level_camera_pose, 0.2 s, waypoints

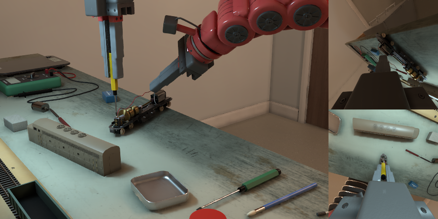R -94 168 714, 0 100 -1, -76 0 65, 10. L -23 231 835, -62 62 48, 1 61 -79, 0. Camera 1140, -1 32 95, 100 3 0
R477542428500600499424500565010 L494558459438562548501561421000

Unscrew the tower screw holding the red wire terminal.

R476542429500600500425500566001 L494558459438563547502561421000
